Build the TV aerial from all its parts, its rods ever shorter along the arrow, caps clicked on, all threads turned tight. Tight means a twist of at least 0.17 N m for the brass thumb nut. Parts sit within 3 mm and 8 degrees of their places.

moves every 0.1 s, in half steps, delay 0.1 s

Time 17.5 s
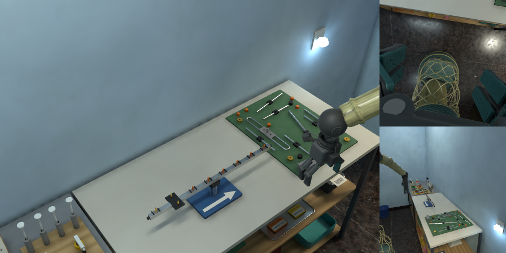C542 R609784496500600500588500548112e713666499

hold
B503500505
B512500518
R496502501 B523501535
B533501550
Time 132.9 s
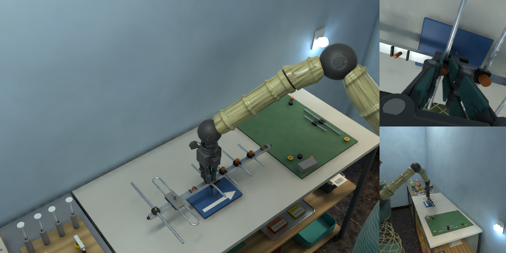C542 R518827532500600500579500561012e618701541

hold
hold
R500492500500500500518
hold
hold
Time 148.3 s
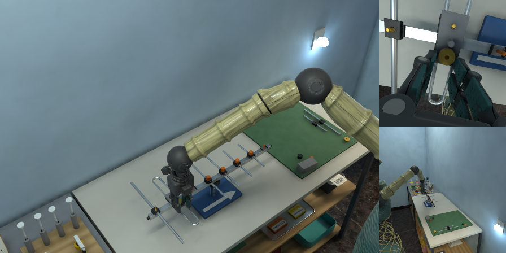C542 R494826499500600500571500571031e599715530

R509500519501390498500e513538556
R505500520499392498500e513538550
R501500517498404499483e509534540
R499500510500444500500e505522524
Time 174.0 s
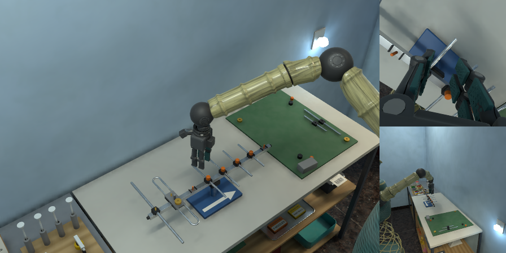C542 R513818549500600499544501590038e627718563

R538518597502486501500e543520544
R540520597502486501500e542522541
R541522595500488500500e539526538
R539526595500488500500e537528536
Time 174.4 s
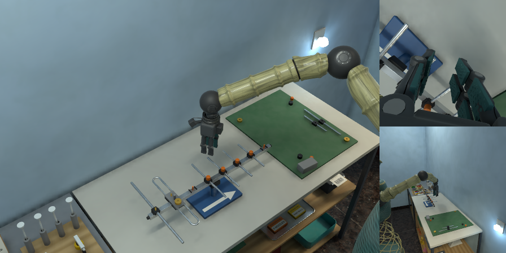C542 R522822571500600500534500594038e637723573

R537526594500488500500e536530535
R539526595500488500500e532532534
R540526593502486499500e533532530
R539526595502486499500e531532528
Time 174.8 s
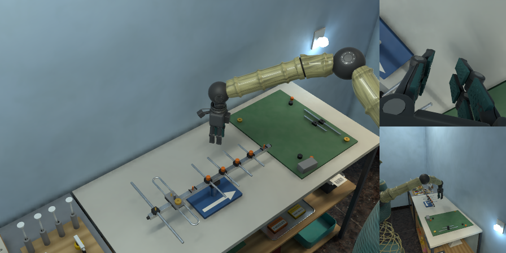C542 R531828592500600499525501597038e644730580

R537526594500488500500e530534527
R539528595500488500500e528534525
R539528595502488501500e525534522
R538526592502488501500e521536521
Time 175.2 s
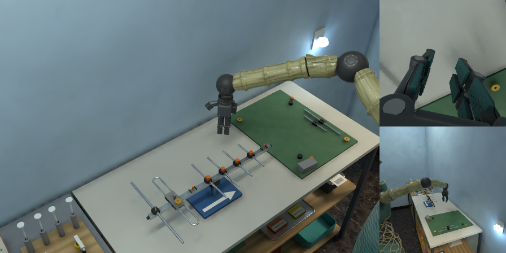C542 R539834614500600499515501599038e650738586

R540524593502488501500e521538521
R540526593500486500500
R539526595500488500500
R538526592502488501500
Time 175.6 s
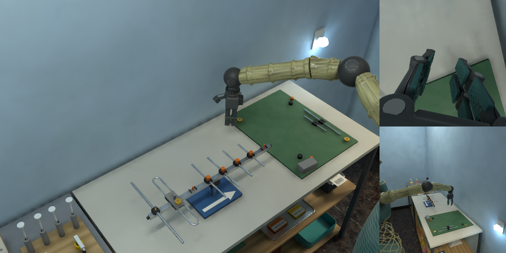C542 R548840635500600499505501600038e654747590

R531522578502488501500
R525516557502492499500e502532507
R513510533502496499500
R504504514
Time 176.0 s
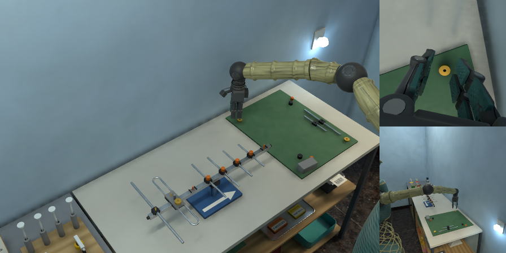C542 R554845651500600499498501600038e654754592

R500498500
hold
hold
hold
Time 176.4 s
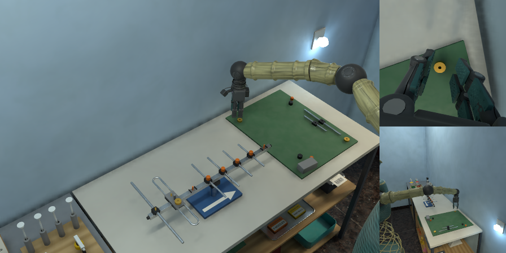C542 R554845651500600500497500600038e654754592

R498514499
R499530498
R499536498
R499534498
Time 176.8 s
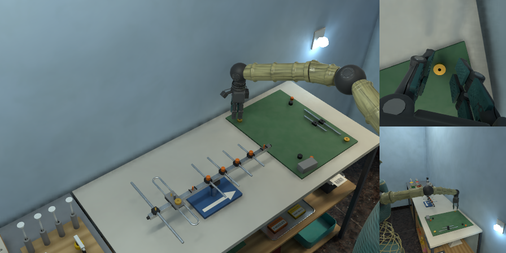C542 R554849651500600500497500600038e653756592

R501530498
R501524498
R500514500
hold
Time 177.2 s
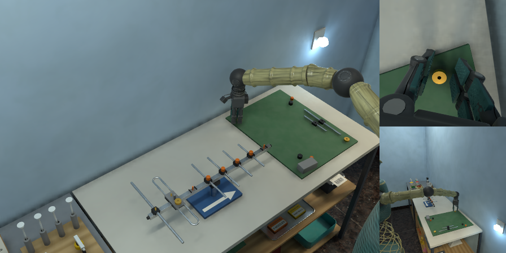C542 R554856651500600500497500600038e652759592

hold
R499496498500500500462
hold
hold
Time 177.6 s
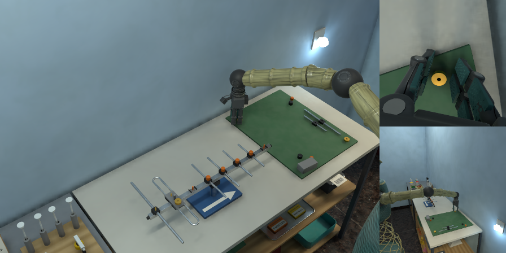C542 R554856651500600500497500600025e652759592

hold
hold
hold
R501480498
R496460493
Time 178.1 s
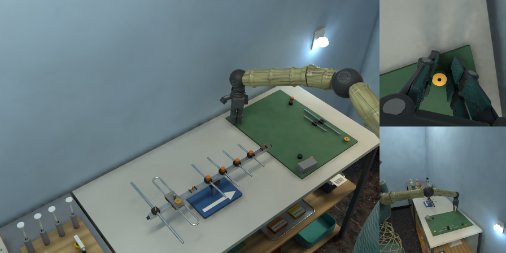C542 R554856651500600500497500600023e652758592

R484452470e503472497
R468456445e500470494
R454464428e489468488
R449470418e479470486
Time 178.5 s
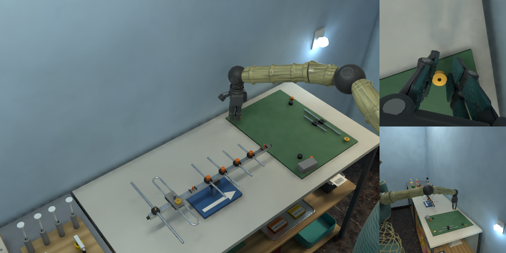C542 R549846643500600500497500600024e651751590

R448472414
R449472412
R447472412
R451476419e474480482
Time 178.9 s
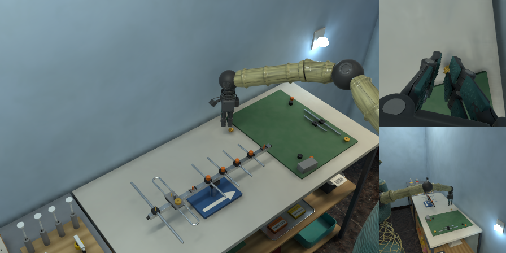C542 R538840624500600500497500600000e645743586

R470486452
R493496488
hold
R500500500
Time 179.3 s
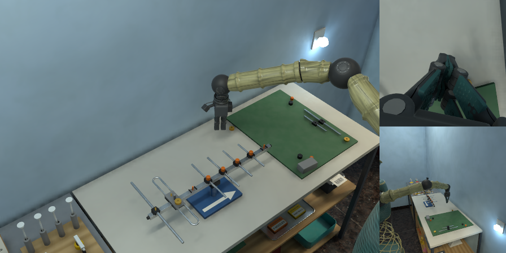C542 R533837616500600500497500600000e644742585

hold
R501490498500500500538
R502468501
R503458503500506500500
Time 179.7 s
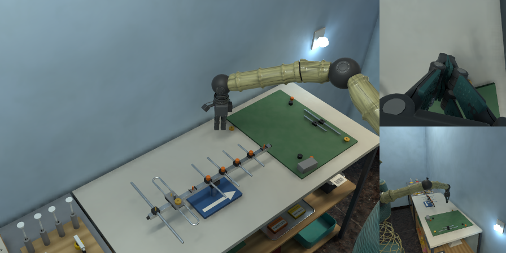C542 R533836616500600500497500600008e644741584

R506470508500524500500
R508488515500538500500
R510502517500546500500e502498501
R510510515500548500500e499502502
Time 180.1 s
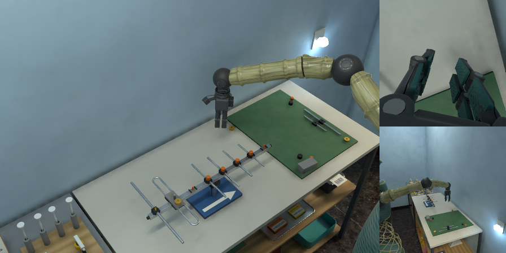C542 R534831618500600500518500598038e645738584

R508510515500548500500e498500499
R507508512502550501500e498498499
R507510512502550501500
R509512513500548500500
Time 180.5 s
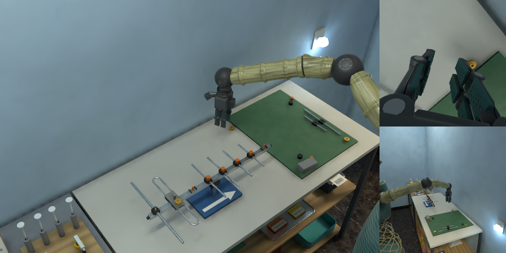C542 R536833621500600500554500584038e645738584

R509512513500548500500
R509510513500548500500
R509510513500548500500e498500499
R507510512500548500500e498502499
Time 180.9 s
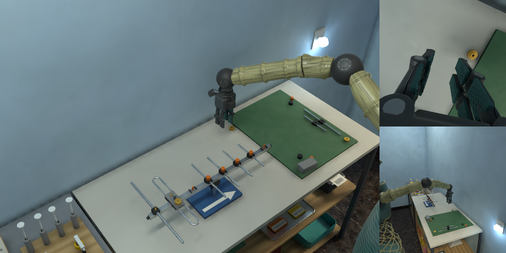C542 R538836625500600500581500559038e644737583

R508512515500548500500e494500498
R508510515500548500500e496500499
R509510513502548501500e496498499
R509512513502550499500e496502499
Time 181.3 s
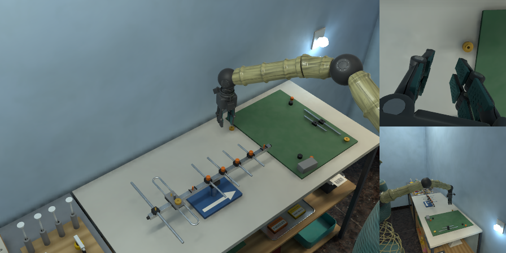C542 R540839628500600500597500525038e643737583

R507512512500550500500e494502498
R509512513500548500500e495498496
R509510513500548500500
R507510512500548500500
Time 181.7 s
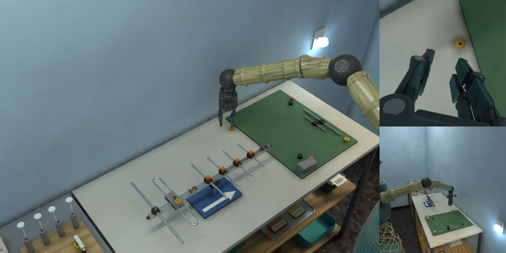C542 R542842631500600500599500487038e642737582

R507512512500548500500
R507512512500548500500
R507512512502548501500e496502499
R509512511502548501500
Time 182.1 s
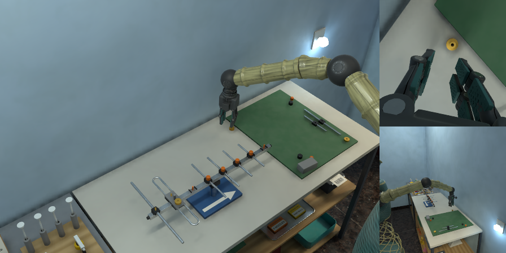C542 R543844634500600500587500451038e640737581

R509512511500548500500
R507510512500544500500
R504506509500532500500
R503504505500520500500
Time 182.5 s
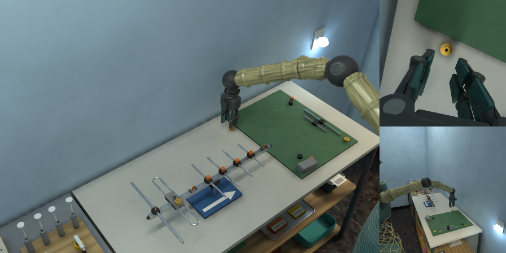C542 R545847637500600500566500425038e639738581

R502502501500510500500
hold
hold
R499512498
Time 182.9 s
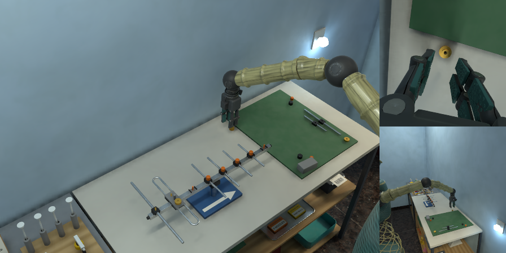C542 R546848637500600500560500420038e638738580

R501528498502498501500e498516506
R501536498e500522508
R500534500
R500530500500500500500
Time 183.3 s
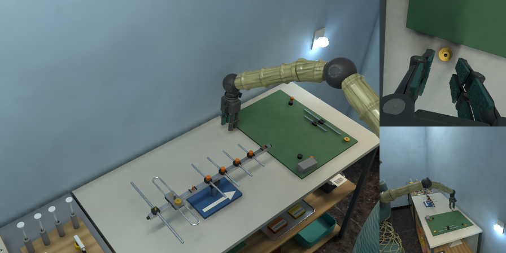C542 R546854637500600500561500421038e638742581

R499526498
R499516498
hold
hold
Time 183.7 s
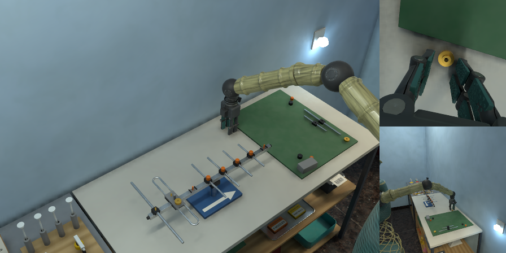C542 R545859637500600500561500421038e637744582

R501498498500500500462
hold
hold
hold
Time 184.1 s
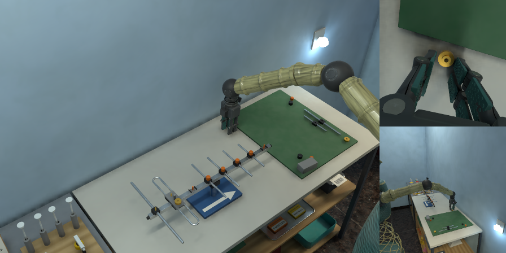C542 R546858637500600500561500421024e637744582

hold
hold
R500480500
R501462498497500503500
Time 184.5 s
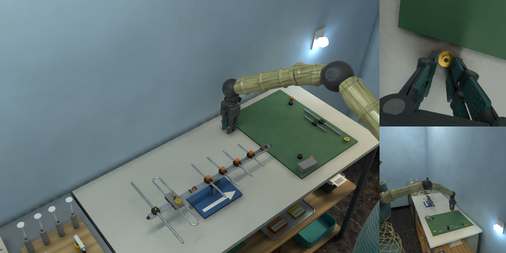C542 R546857637500600500561500421023e637743581

R499458498492502514500
R499464498486504525500
R501466502483504530500
R503468503480504532500
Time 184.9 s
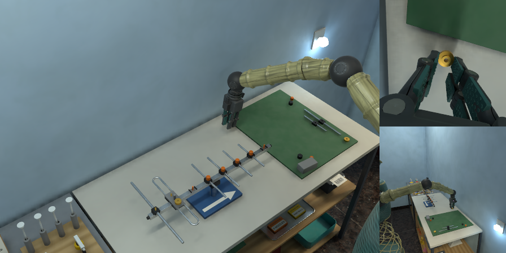C542 R545849637484598492559503419023e648740586

R507470506480504532500e582524539
R511474512482504532500e587532538
R518484516480504532500
R523492521480504532500
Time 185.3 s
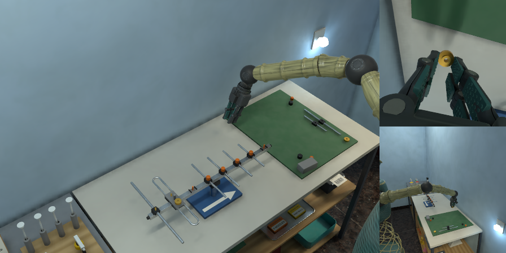C542 R547843639462590479556504417023e665746593

R524496524480502532500
R525498522480502532500
R523498521480504532500
R523498521480504532500
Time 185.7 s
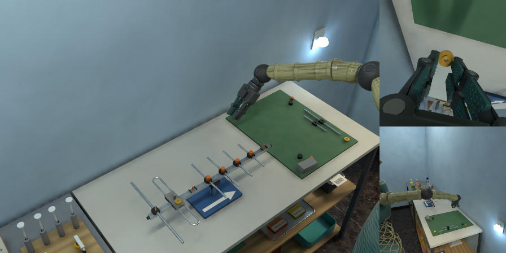C542 R553842644442575468553504415023e680758599

R523498521481502530500
R523498521479502529500
R524502519478502531500e540572505
R522506519478502531500e532574505
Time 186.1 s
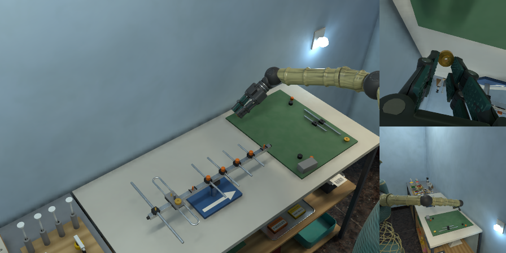C542 R558842649427554459551503414023e689772601

R518514516479502529500e519570499
R512520510481502528500
R505520504485502523500
R502518501489502516500
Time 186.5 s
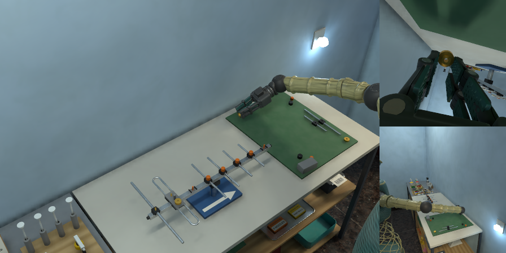C542 R561846652417532454549501413023e691786601

R499518498
R499522498499500502500
R499522498
R499522498
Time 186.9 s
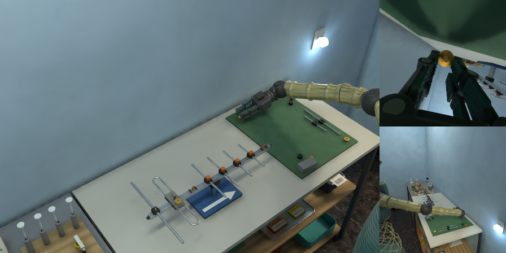C542 R561851652416528453549500413023e690790600

R499512498500500500500
hold
hold
hold
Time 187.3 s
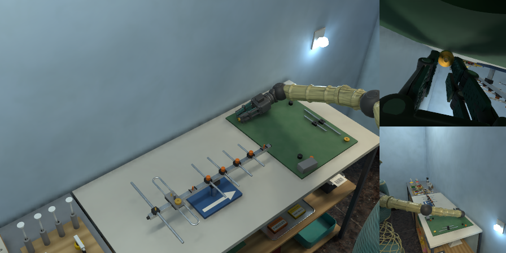C542 R561853652416528453549500413023e689791600

hold
R500500500500500500513
hold
hold
R499498498
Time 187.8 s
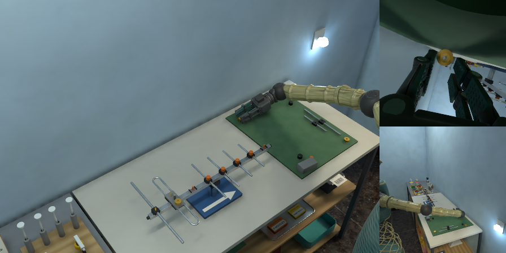C542 R561853652416528453549500413036e689791600

R508492502
R522482511
R531476515
R531474515
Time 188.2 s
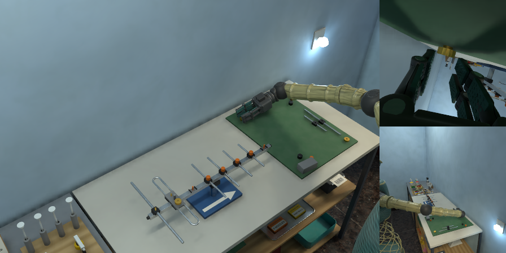C542 R564851654416528454548500413037e692790600

R524480511
hold
R502498501
hold
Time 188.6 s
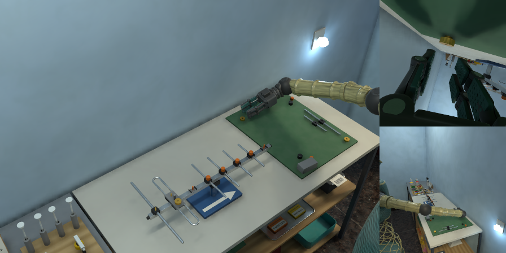C542 R568847656416528453549500413037e694788601

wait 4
R501498498
hold
hold
hold
R499478498
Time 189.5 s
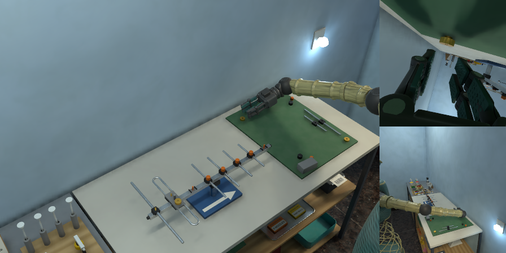C542 R568847656416528453549500413037e694788601

R499458498502500501500
R499458498516496501500e514476502
R499472498531490501500e510480501
R496484499539486501500
